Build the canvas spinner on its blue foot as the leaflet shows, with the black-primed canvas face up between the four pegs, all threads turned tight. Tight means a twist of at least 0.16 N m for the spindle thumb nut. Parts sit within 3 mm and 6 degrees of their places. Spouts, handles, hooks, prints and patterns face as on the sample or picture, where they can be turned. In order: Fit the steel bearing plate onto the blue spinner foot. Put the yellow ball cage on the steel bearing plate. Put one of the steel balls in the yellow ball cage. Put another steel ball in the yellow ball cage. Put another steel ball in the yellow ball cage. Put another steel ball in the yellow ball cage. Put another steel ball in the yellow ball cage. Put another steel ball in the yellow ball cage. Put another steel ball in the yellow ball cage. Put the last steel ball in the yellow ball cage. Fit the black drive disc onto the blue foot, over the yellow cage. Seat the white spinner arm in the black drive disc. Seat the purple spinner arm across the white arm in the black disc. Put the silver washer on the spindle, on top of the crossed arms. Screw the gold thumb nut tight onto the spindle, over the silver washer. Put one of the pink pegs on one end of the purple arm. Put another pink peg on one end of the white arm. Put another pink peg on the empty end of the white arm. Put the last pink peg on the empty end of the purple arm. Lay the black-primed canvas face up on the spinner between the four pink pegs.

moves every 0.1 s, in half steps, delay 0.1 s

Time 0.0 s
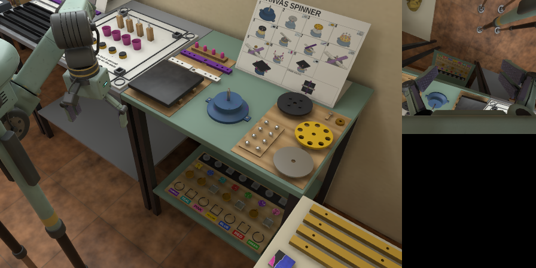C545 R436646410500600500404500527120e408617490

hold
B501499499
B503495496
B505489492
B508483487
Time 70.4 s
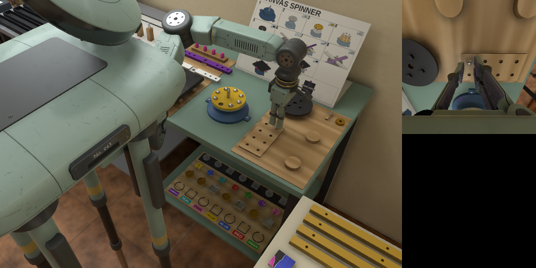C545 R561695462500600500439500421020e482638505

R500526500
R500526500
R500518500
hold
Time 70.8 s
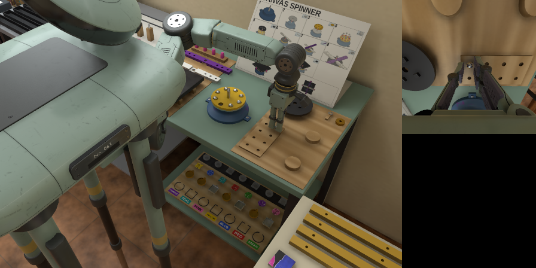C545 R561699462500600500439500421020e482639505

R500502500
R500500500500500500492
hold
hold
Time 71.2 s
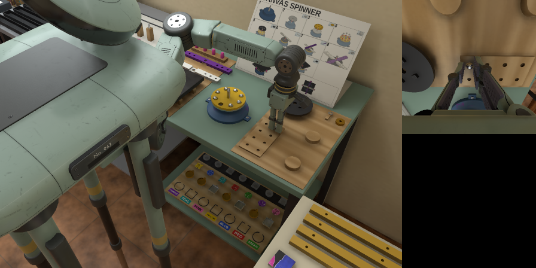C545 R561700462500600500439500421017e482640506

hold
hold
R500500500500500500497
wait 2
R497480502
R490462504
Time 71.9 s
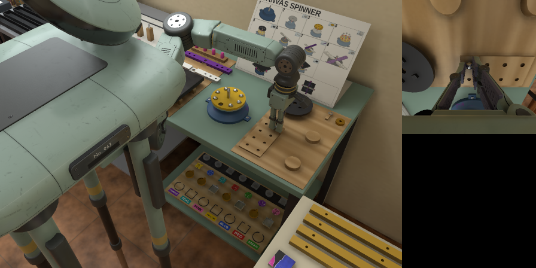C545 R561700462500600500439500421014e482640506

R467452511
R443454522
R422456530
R412464534
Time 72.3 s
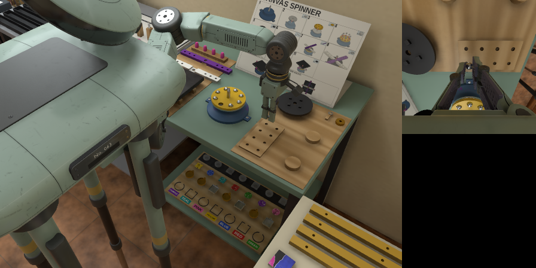C545 R552690466500600500439500421014e474636506

R409470536
R407476537
R407482537
R405488536
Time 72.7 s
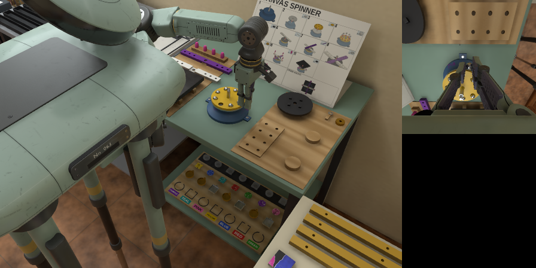C545 R533683474501600500439500421014e452635507

R416500531
R432512526
R458524517
R483530506
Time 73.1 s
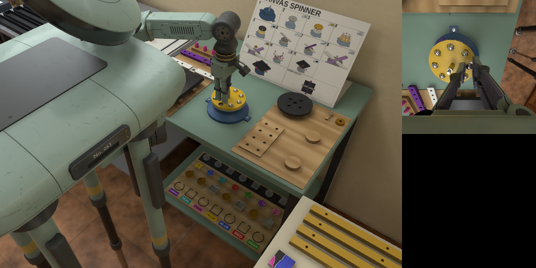C545 R516684480501600500439500421014e432640504

R497526502
R500518500
R500508500
hold
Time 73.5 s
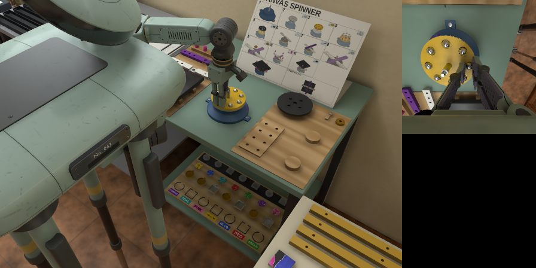C545 R515689481500600500439500421014e429643504

hold
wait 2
R500500500500500500506
hold
hold
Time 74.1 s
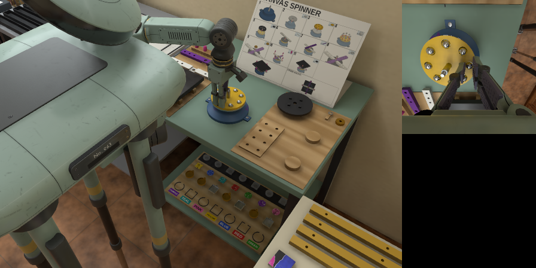C545 R515689481500600500439500421018e429643504

hold
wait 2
R502478499500502500540
R506456501500504500540
R524440504500508500540
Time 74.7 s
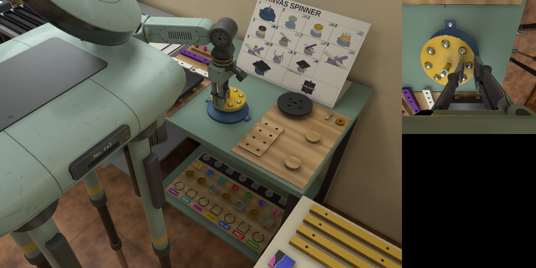C545 R515687481500600500438500421021e429642504

R547434508500512500540
R570448510500516500537
R587468514500516500500
R597488515500516500500
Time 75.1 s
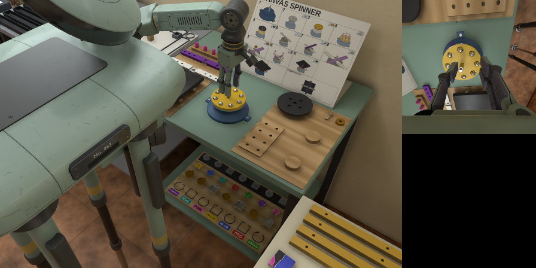C545 R525674482500600500432500427051e440636505

R601502517502516499500
R599512516502516499500
R599518516502516499500
R598524517502516499500
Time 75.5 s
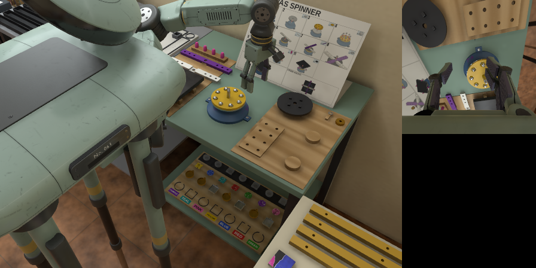C545 R546674485499600500424499436071e461634507

R598530517501516497500
R595536516501516497500
R589540515502516499500
R581546513502516499500
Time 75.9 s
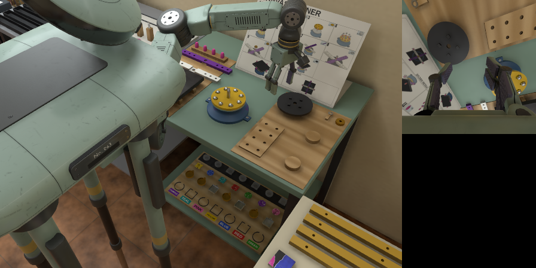C545 R567679489499600499416499445071e480638505

R568550511501514497500
R543546508501510497500
R518538505
R504522502
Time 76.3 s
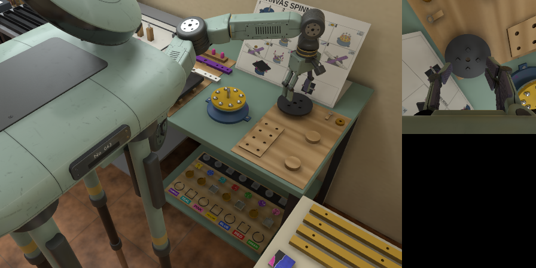C545 R581689491499600499411499454071e493643503

hold
hold
hold
hold
hold
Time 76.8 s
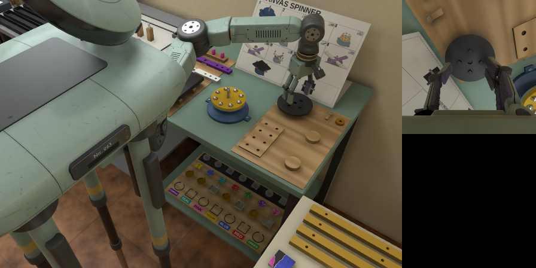C545 R581692491500600500411500454071e493644503

hold
R500516500
R500530500
R500528500
R498518501
hold
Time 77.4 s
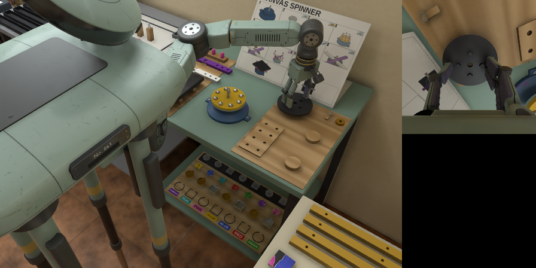C545 R581696491500600500411500454071e493646504

R500502500
hold
R500500500500500500479
R500500500
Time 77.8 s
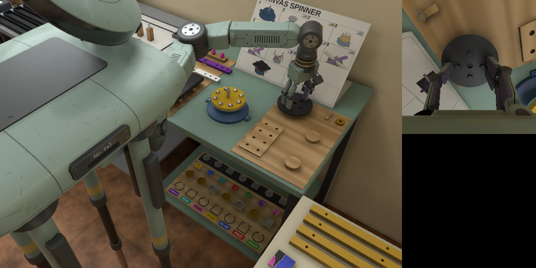C545 R581697491500600500411500454071e492647504

hold
hold
hold
hold
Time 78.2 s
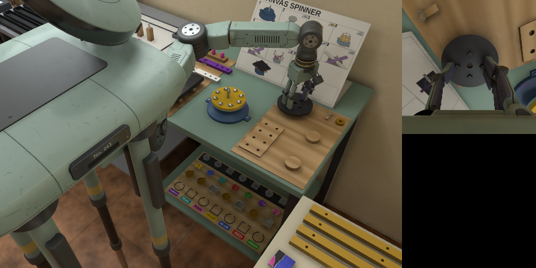C545 R581697491500600500411500454063e492647504

hold
hold
R497480499
R490460499500504500500
R465446501500508500500
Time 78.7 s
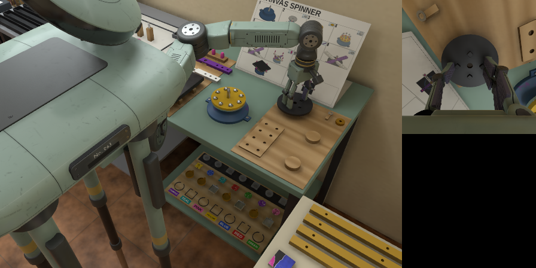C545 R581696491500600500411500454062e492646504

R438446499500512500500
R421448498500514500500
R411456497501514502500
R404462497499516503500
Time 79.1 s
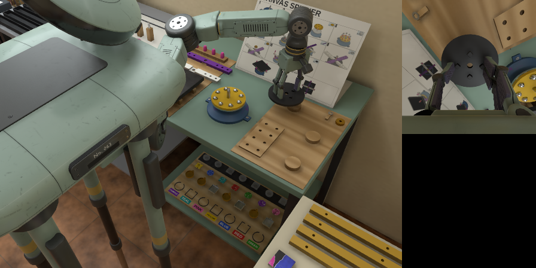C545 R570685491501600500408501462062e482641506

R404466497498516501500e410480507
R402470498498516501500e405472498
R399474497499516503500e404482497
R401480496499514503500e410498495
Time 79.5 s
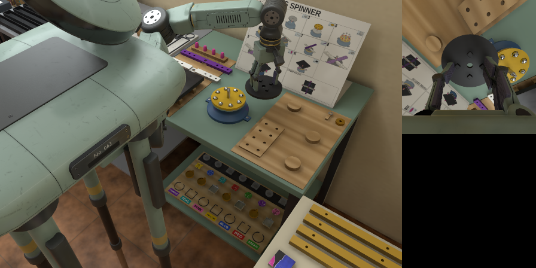C545 R549677490501600501404501473062e461636508

R402486498498514501500e409508494
R411496497498514501500e414506488
R428506498499512503500e426488480
R457516499499508503500e452486483
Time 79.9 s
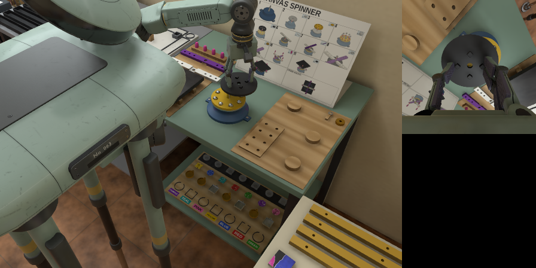C545 R528674490501600500401501483062e442637506

R483520499
R496520500
R500516500
hold
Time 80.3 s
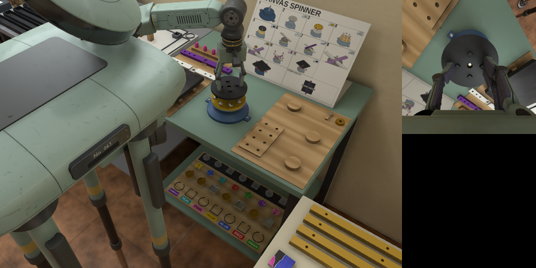C545 R522678490500600500401500487062e435636504

R500502500
hold
hold
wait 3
R500508500
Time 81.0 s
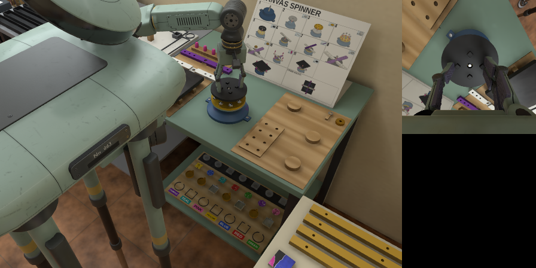C545 R522679490500600500401500487062e435637504

R500516500
R500520500
R500520500
R500516500
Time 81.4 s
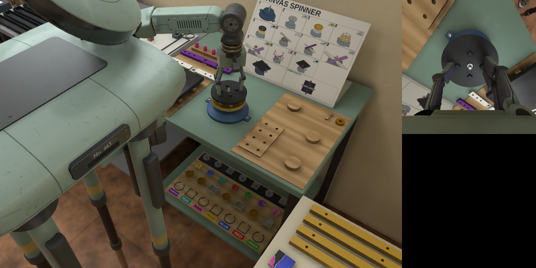C545 R522683490500600500401500487062e435638505

R500512500
R500506500
hold
hold
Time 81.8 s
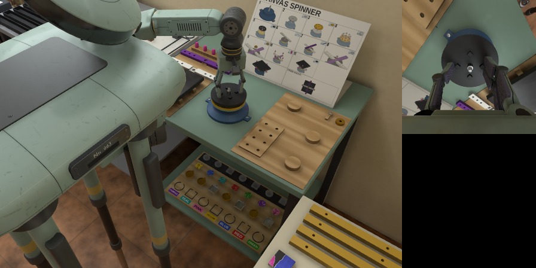C545 R522685490500600500401500487062e434639505

hold
hold
R500500500500500500510
R500500500500500500508
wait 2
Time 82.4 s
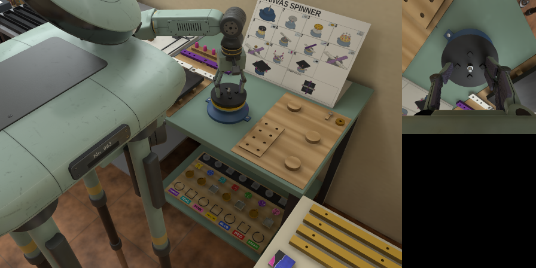C545 R522685490500600500401500487070e434639505

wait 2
R497482502500498500500
R494464509500496500500
R481460533500488500500
R464466560500480500500
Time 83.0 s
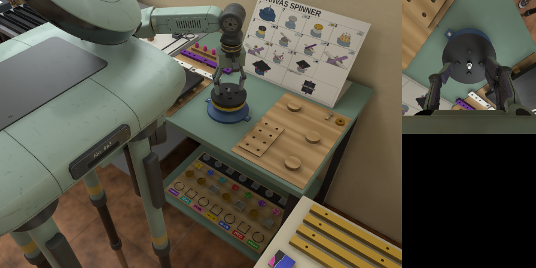C545 R522681491500600500401500485070e434638504

R453476579500476500500
R448488587500474500500
R447498592500474500500
R447506592501474502500e463500483
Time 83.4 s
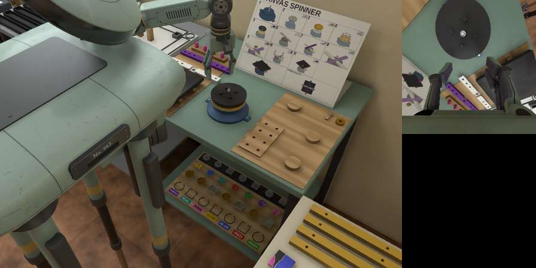C545 R513676506501600500405500468070e425638501

R452514585501474502500e468476475
R455522575503476501500e473482479
R467526556503482501500e482500490
R481528533502488499500
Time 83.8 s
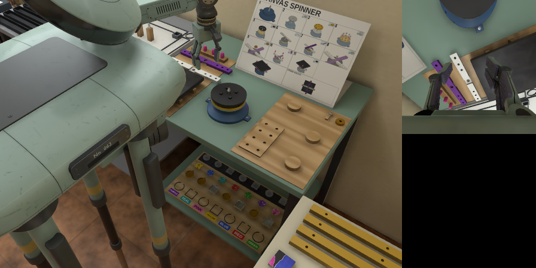C545 R502679525500600500413500451070e418636497

R494520513500494500500
hold
hold
hold
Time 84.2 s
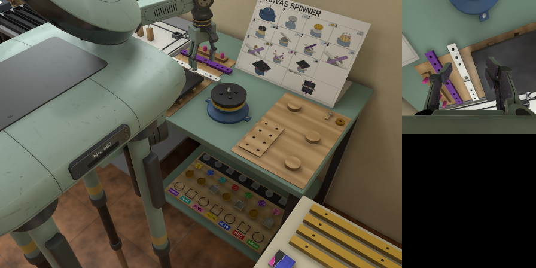C545 R499683529500600499416500446070e417638497

hold
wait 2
R490492514500494500461
R479486530500488500500
R463496549500482500500
